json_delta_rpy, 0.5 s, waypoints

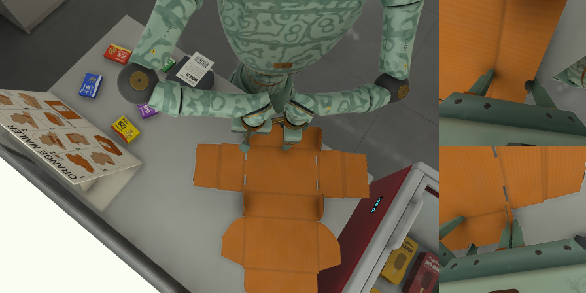R 344 -114 53, -4 -1 -100, -9 -100 2, 2. L 337 14 14, 2 -1 -100, -100 8 -2, 77. Base. Camera 687 -222 970, -31 2 -95, 3 100 1

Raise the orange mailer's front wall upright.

{"right": {"position": {"x": 33.1, "y": -1.7, "z": -0.6}, "rotation": {"roll": 3.7, "pitch": 34.2, "yaw": 0.2}, "grip": 0.00}, "left": {"position": {"x": 15.2, "y": -1.2, "z": -6.1}, "rotation": {"roll": -0.3, "pitch": 1.8, "yaw": -0.1}, "grip": 0.39}, "base": {"forward": -0.1, "left": 0.0, "turn_left": 0.0}}
